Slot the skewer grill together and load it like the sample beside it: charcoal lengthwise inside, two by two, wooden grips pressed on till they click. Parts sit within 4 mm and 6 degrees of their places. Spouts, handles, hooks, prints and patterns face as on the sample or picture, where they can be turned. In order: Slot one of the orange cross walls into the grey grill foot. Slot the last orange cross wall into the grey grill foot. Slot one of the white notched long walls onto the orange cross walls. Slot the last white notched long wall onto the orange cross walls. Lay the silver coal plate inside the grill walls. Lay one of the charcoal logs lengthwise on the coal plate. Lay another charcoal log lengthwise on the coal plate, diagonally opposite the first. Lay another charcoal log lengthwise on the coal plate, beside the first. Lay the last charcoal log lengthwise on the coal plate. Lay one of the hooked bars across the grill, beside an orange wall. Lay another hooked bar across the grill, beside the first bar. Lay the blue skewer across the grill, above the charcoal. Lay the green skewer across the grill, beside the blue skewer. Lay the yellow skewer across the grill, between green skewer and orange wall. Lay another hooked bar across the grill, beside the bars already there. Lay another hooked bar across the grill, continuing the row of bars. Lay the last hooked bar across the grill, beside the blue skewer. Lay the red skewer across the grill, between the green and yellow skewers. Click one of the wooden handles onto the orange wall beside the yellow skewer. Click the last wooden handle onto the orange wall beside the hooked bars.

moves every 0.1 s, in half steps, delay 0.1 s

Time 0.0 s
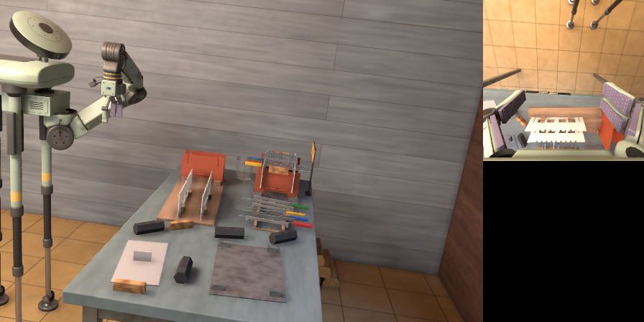C516 R394600694500600500507500600120e398583773

hold
R500496500
R500482500e500482500
R500466500e500464500
R500452500e500454500
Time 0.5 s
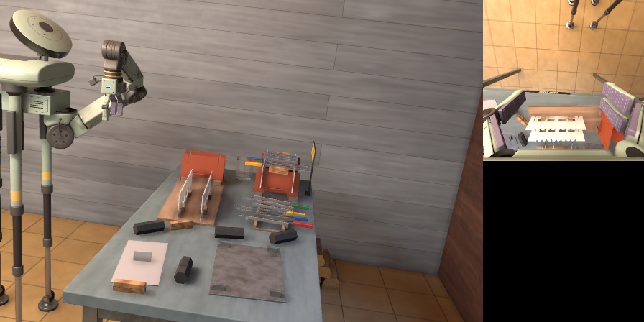C516 R394598694500600500507500600120e398582773

R500446500e498452496
R500450500e498454496
R500456500e499458498
R500462500e500460500
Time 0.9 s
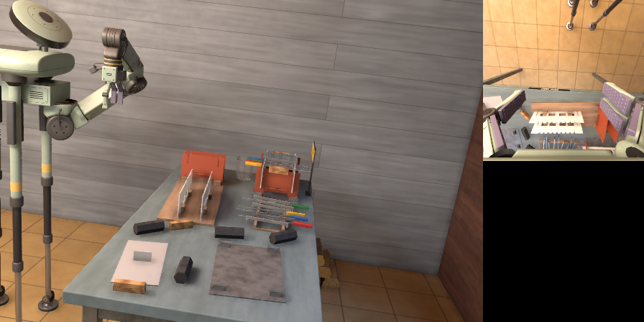C516 R394587694500600500507500600120e398572773

R500462500e500460500
R500466500e501462502
R500478500e504470505
hold
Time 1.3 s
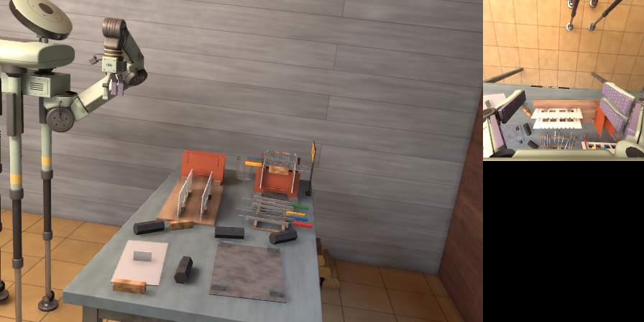C516 R394579694500600500507500600120e398563773

hold
R500500500
hold
hold
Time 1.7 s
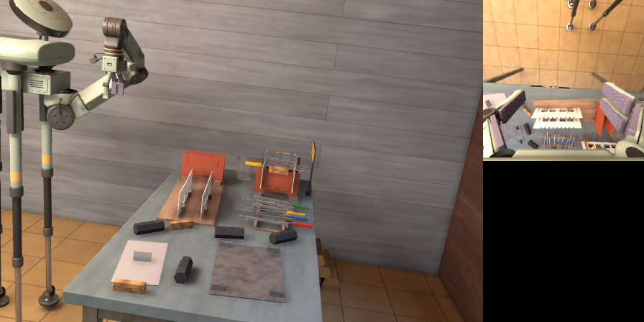C516 R394579694500600500507500600120e398562773

hold
B503497500
B506493499
B509488499
B512484499
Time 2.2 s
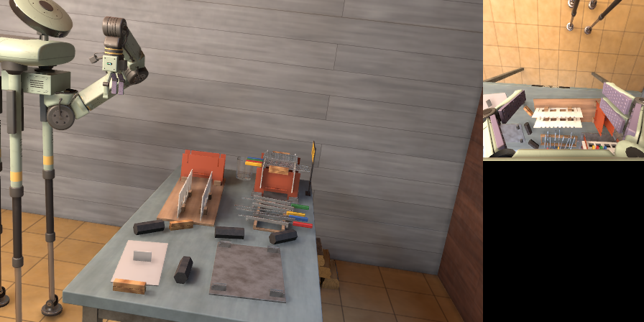C516 R395579693500600500507500600120e399561772

B515480499
B518477498
B521473498
B524470498
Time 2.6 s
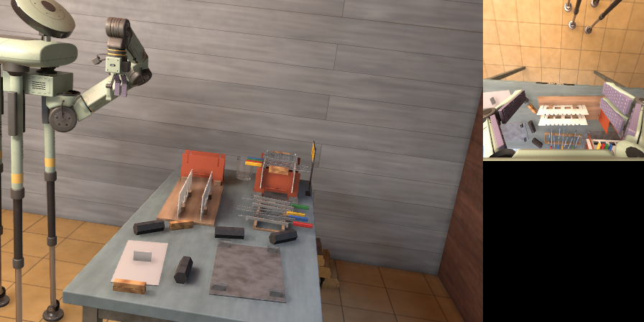C516 R400579684500600500508500600120e405561763

B526467498
B528465497
B530462497
B531460497
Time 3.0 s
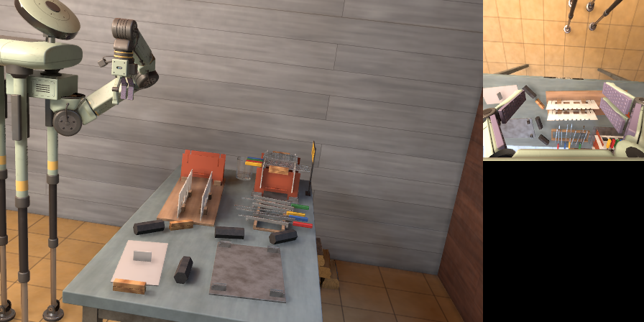C516 R409579668500600500508500600120e414561747

B533458497
B535456497
B536455497
B535455496
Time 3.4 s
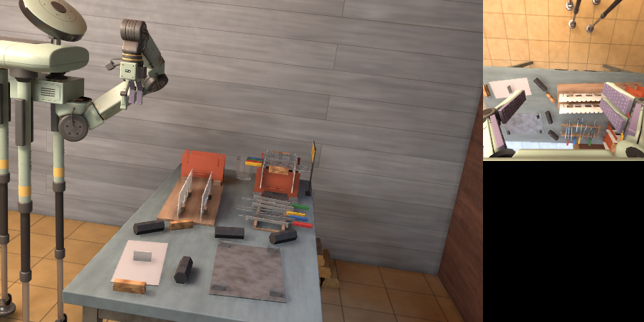C516 R421579648500600500509500600120e427561728

B535455496
B536454496
B537454497
B535456497
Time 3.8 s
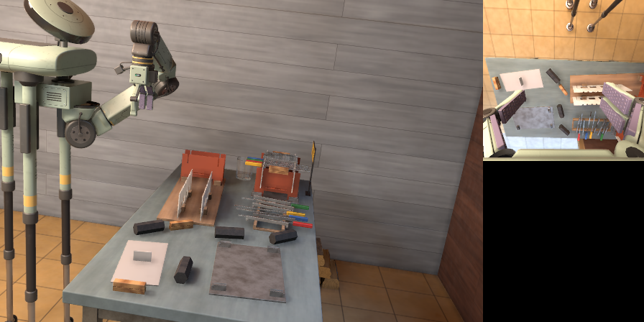C516 R433579627500600500510500599120e440561705

B534456497
B533457497
B532459497
B530463497
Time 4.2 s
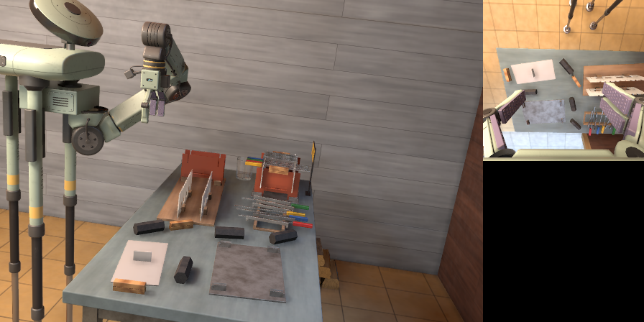C516 R445579605500600500511500599120e452561684

B528465497
B526467498
B523471498
B521473498
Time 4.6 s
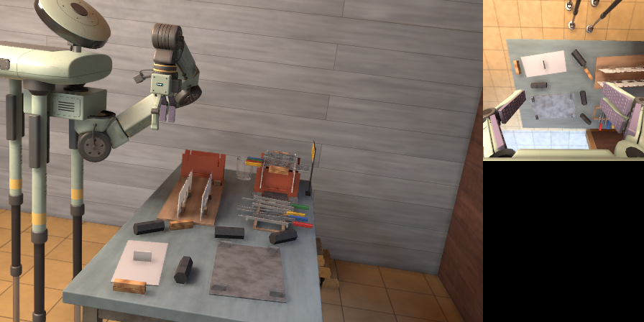C516 R455579588500600500512500599120e463561667

B518477498
B515481498
B512485499
B508489499
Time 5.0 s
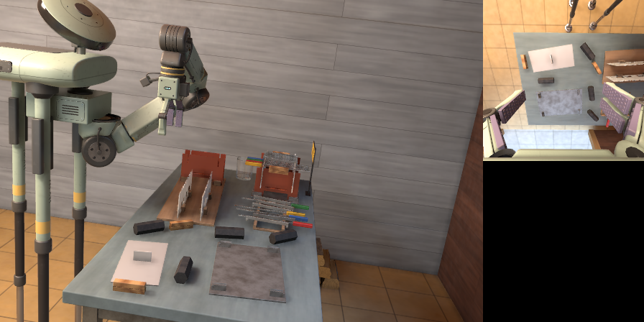C516 R461579576500600500513500599120e469561655

B505493500
hold
hold
hold
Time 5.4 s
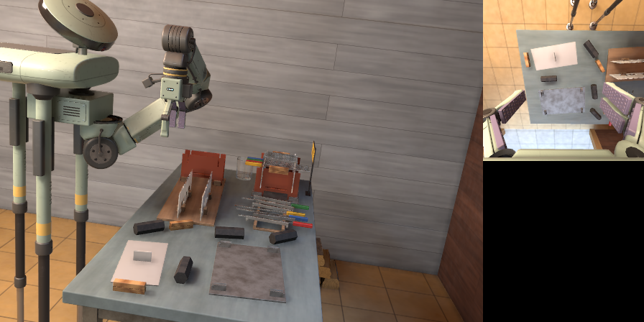C516 R463579572500600500513500599120e471561651

hold
hold
E504505
E517520
E529534
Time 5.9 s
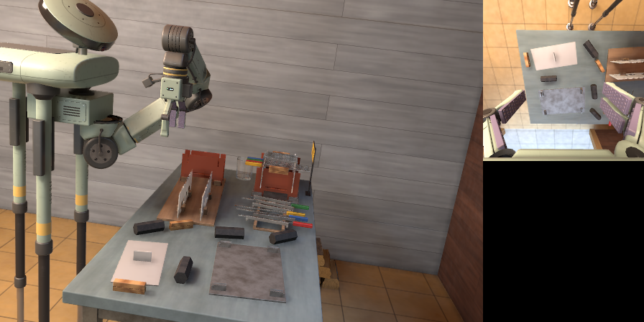C516 R463579573500600500513500599120e471561651

E531537
hold
hold
hold
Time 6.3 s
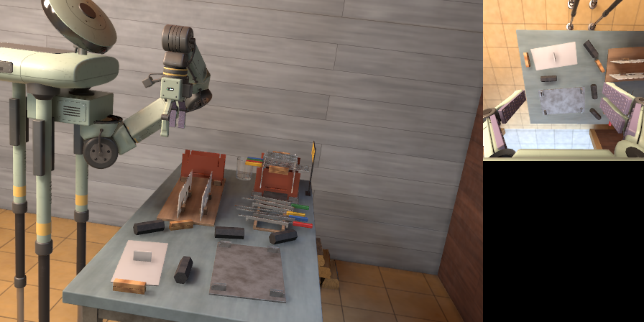C516 R463579572500600500513500599120e471561651

hold
hold
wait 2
R503504518500496500500
R506510543500490500500
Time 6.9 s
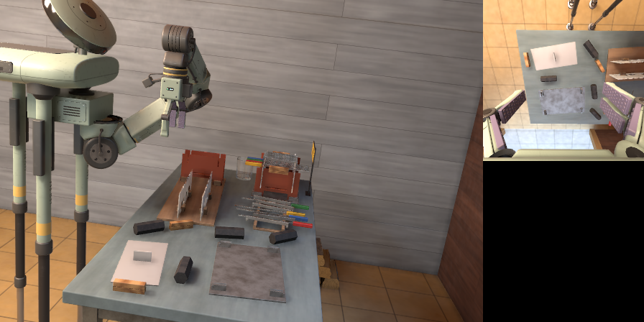C516 R463579572500600500513500599120e471561651

R514516574500472500500
R518520594500452500460
R519524607500442500460e463510614
R517524607501440502460e454512613
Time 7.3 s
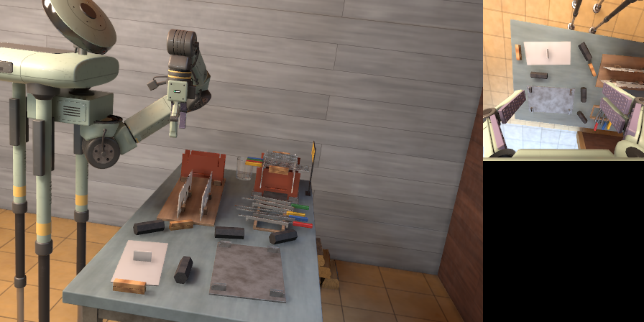C516 R465582586500600499493501600120e469564666

R517524609501438502460e446516609
R517524609503438501460
R516526612503438501460
R515524608503440501460
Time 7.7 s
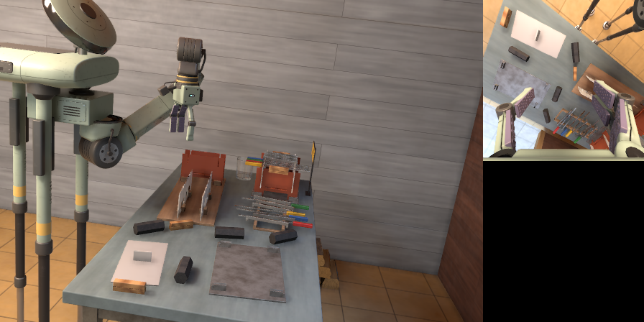C516 R469587609500600499450501587094e458568689

R516526610502440499460
R516524610502440499460e418524575
R516524610500438500465e415524568
R513524609501438502500e405512559
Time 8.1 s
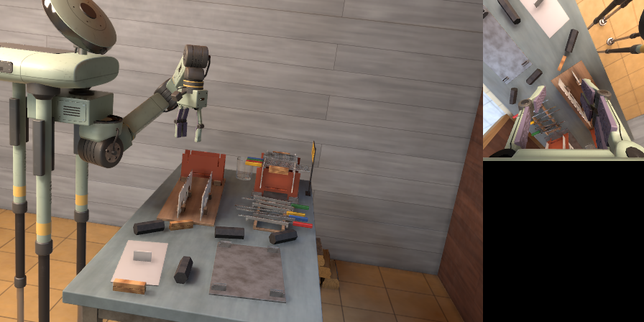C516 R472593632500600500418501557057e443574707

R512524607503440501500e405508548
R512524607502440499500e399502538
R512524607502442499500e406504529
R511524610500440500500e416508522
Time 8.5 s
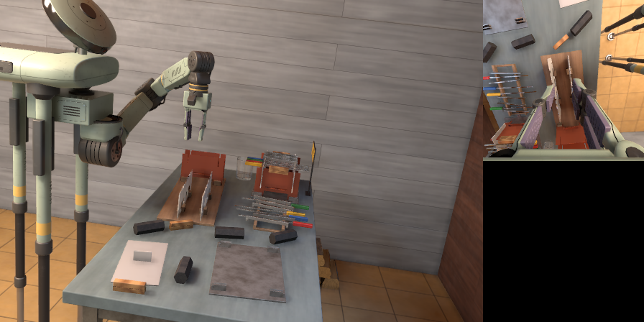C516 R475598655500600499401500515031e423576718

R509524608500440500500
R509524608502440499500
R509524608502440499500
R508524607502440499500
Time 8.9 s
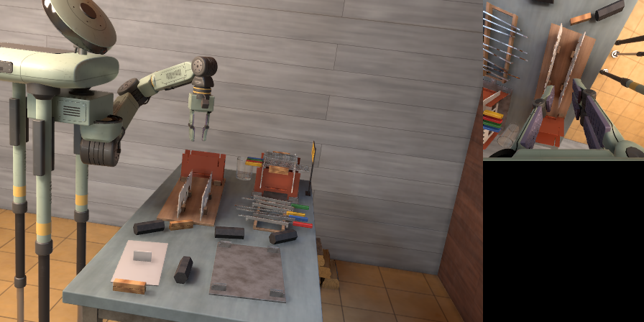C516 R477603679500600499404500471031e407579723

R509526608502440499500
R507524609502440499500
R507524609502440499500
R507524609503440501500
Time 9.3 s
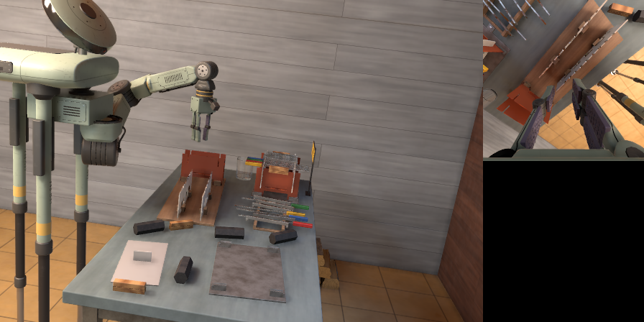C516 R478609702500600499426499432031e397582724

R507526611503438501500
R507526609502440499500
R505530605502440499500
R505534595502446499500
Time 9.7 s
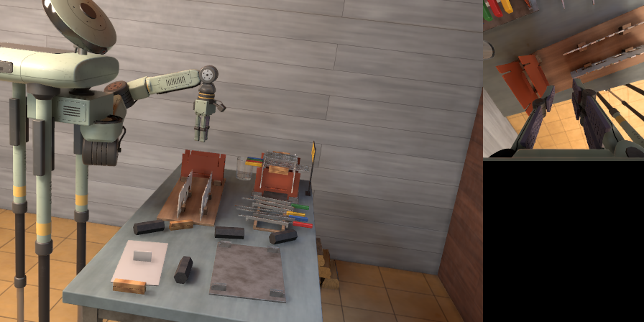C516 R479614725500600499463499407031e394583724

R506542569502462499500
R505548545502476499500
R505542519
R505530507
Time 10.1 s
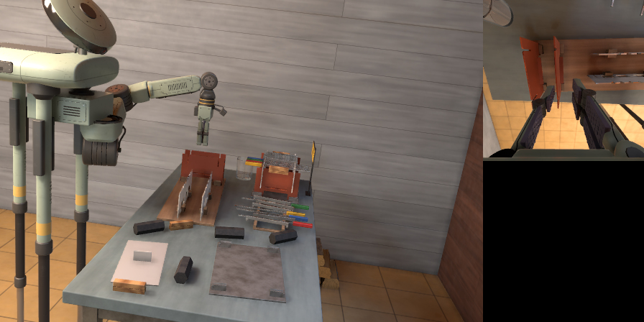C516 R479623741500600499493499400031e394586725

R502514499
hold
hold
R505520502500500500494
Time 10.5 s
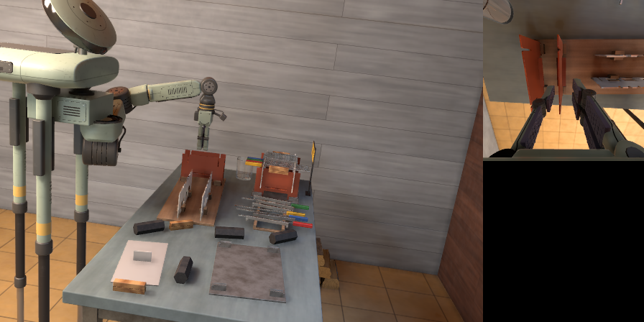C516 R480627742500600500493500400031e394588726

R509542507
R509562505500498500500
R505570502
R501560502
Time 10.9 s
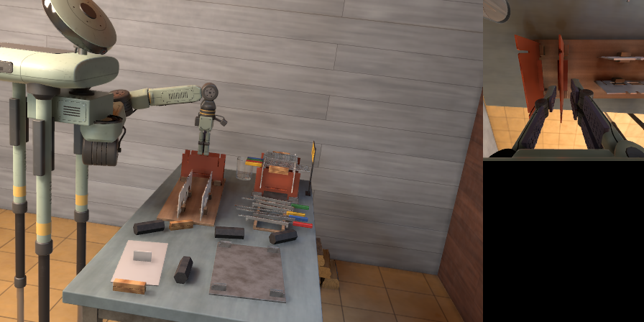C516 R481635743500600500494500400025e394592727

R500540500500500500475
R500520500
R500510500
hold
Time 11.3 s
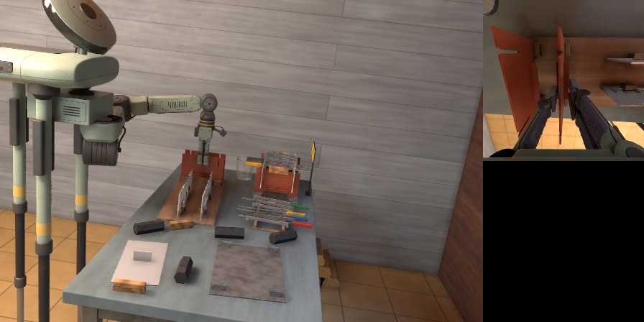C516 R481644743500600500494500400015e393596728

hold
hold
R500490500
R500478500
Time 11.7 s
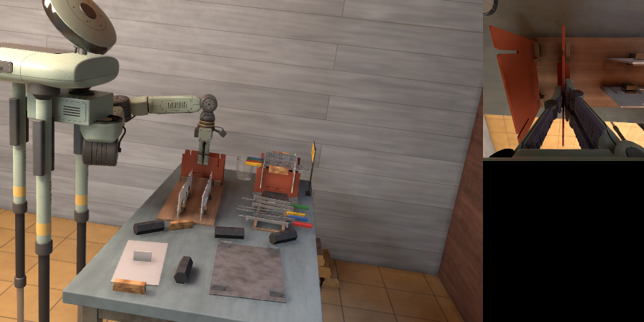C516 R481645743500600500494500400003e393597728

R500462500
R501450497
R503426490
R506408476
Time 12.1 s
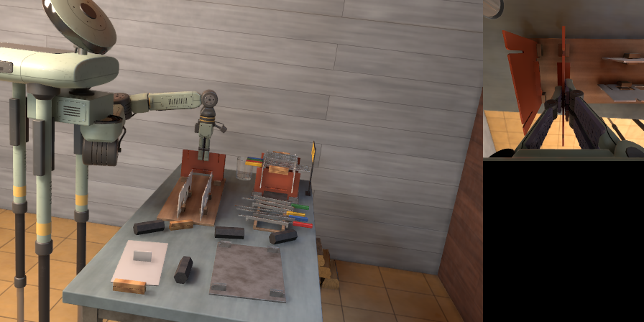C516 R481638743500600500494500400003e394594728

R509408451499500498500
R514420426
R519440406
R523458394
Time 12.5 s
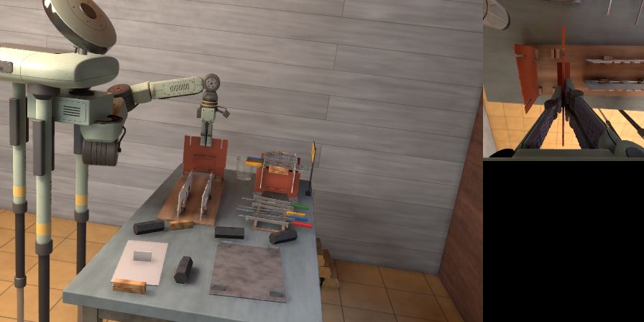C516 R483621734501600499494499400003e396584725

R524478392
R523486385497500499500
R522494388e533492496
R522498388e545504499
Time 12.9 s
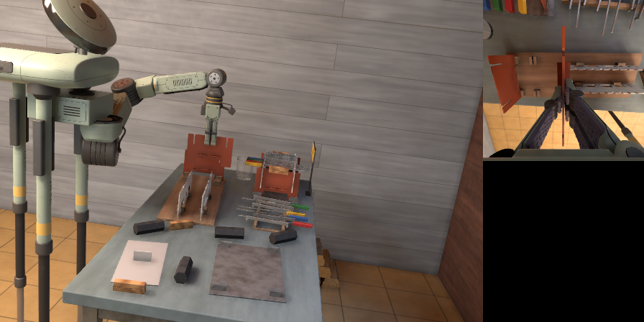C516 R488615711501600499494499400003e401579723

R523500390499500498500e551502497
R524500387e555496491
R523498385497500499500e565500489
R523498385e572504487
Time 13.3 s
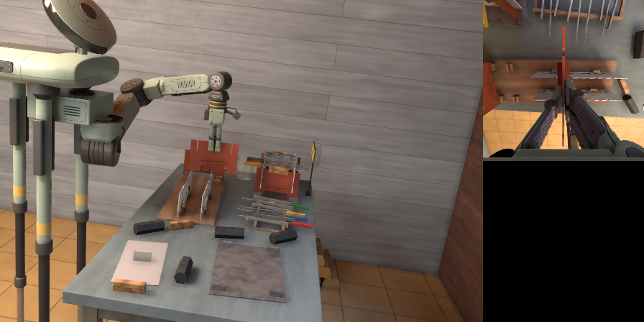C516 R493615687502600499494499400003e412578722

R525498389497500499500e571494478
R524498387
R523498390
R522498388499500498500e578492463
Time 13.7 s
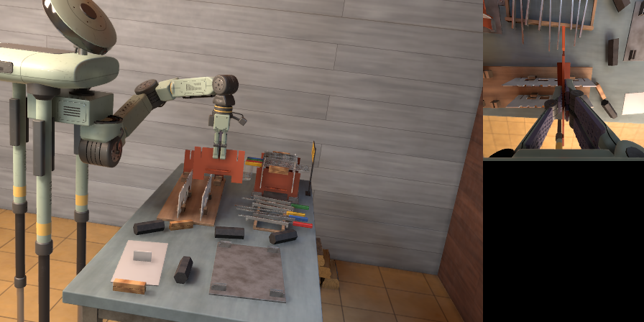C516 R498615663502600498495498400003e427577717

R523498390e586508462
R525498389497500499500
R525498389497500499500e582502446
R523496385e585510438
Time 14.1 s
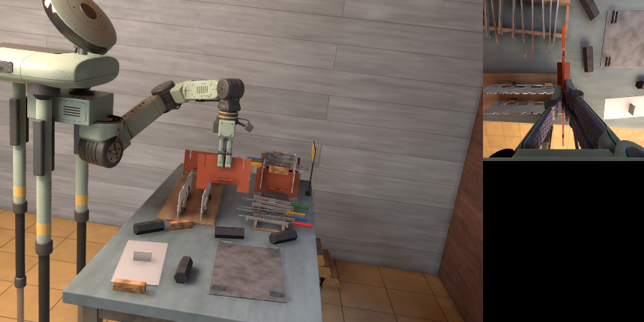C516 R503616639502600498495498400003e444575708

R523498385e579504432
R522498388499500498500
R523496390499500496500e566502422
R523498390497500497500e569518419
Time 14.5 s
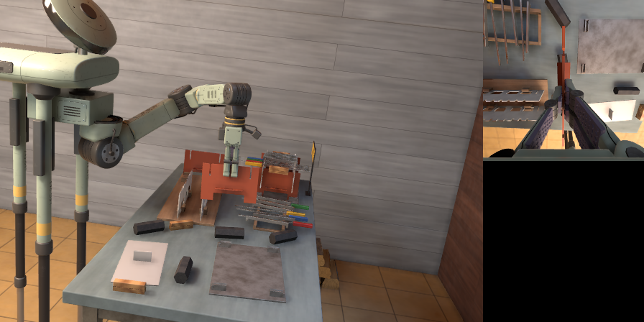C516 R508616615503600497495497400003e461575692

R525500389e560512414
R525498389
R522496388
R523498390499500496500
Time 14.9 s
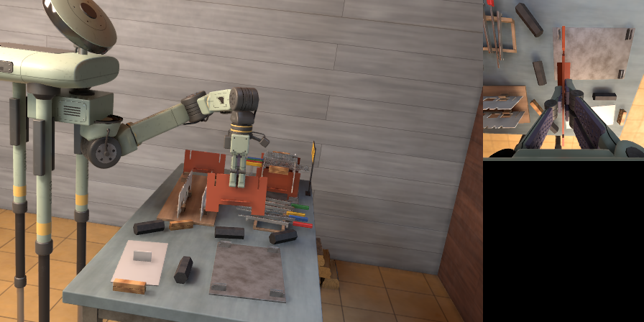C516 R513616591503600496495496400003e474577673

R525498389
R525496389
R524498387497500497500
R525502389
